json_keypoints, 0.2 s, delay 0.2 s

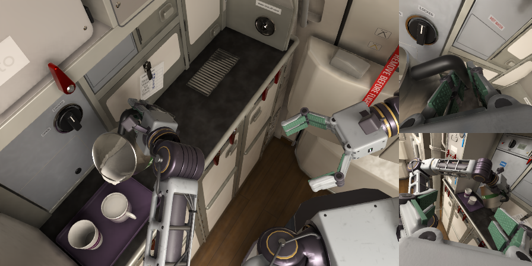R 189 224 364, -9 92 -37, 100 9 0, 112. L 407 530 297, 85 36 -38, 51 -46 72, 17. Camera -32 418 906, 49 -3 -87, -16 -98 -6
{"right": {"points": [199.3, 113.6, 409.3, 123.0, 218.1, 364.5, 254.3, 230.6, 364.2]}, "left": {"points": [304.5, 486.9, 342.5, 416.5, 521.1, 310.5, 397.4, 538.5, 283.6]}}

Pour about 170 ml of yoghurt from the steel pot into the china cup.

{"right": {"points": [199.1, 112.9, 409.5, 122.8, 217.4, 364.7, 254.1, 230.0, 364.5]}, "left": {"points": [345.3, 456.3, 330.0, 436.6, 515.2, 278.1, 422.5, 523.8, 266.9]}}
